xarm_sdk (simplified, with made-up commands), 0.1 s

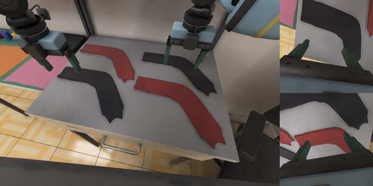R 569 -113 230, -4 1 -100, -16 -99 -1, 96. L 506 294 229, 5 0 -100, -2 -100 0, 96. Base. Head 5 55. Camera 231 6 504, 57 5 -82, 8 -100 0
right.set_servo_cartesian([568.5, -112.8, 229.9, -179.6, 2.3, -9.1])
right.set_gripper_position(742)
left.set_servo_cartesian([506.1, 294.4, 228.6, 179.8, -2.7, -0.9])
left.set_gripper_position(742)
base.move(0.0, 0.0, 0.0)
head.move(4.9, 54.9)

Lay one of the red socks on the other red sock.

right.set_servo_cartesian([575.2, -83.7, 227.3, -179.1, 4.0, -16.8])
right.set_gripper_position(688)
left.set_servo_cartesian([538.7, 300.3, 224.0, 179.9, -5.4, -2.0])
left.set_gripper_position(688)
head.move(4.7, 54.9)
